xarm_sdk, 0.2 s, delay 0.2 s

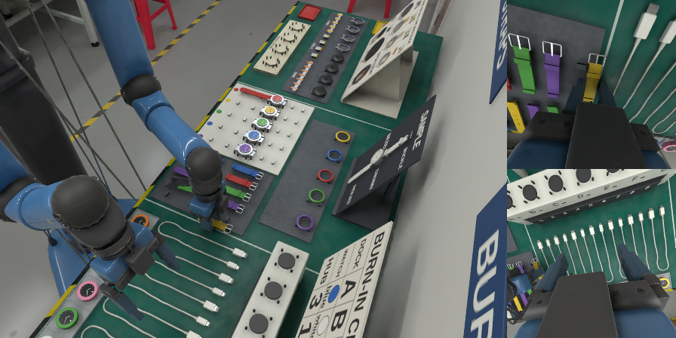R 527 -227 191, 39 0 -92, -2 -100 0, 94. L 470 27 10, 0 0 -100, 9 -100 0, 30. Camera 796 -383 858, -29 56 -78, 88 48 2
right.set_servo_cartesian([526.9, -226.9, 191.0, -179.9, -22.7, -1.0])
right.set_gripper_position(850)
left.set_servo_cartesian([470.0, 27.5, 10.0, -179.8, 0.0, 5.3])
left.set_gripper_position(270)

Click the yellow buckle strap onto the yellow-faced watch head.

left.set_servo_cartesian([469.2, 27.8, 9.6, -179.8, 0.1, 5.3])
left.set_gripper_position(0)
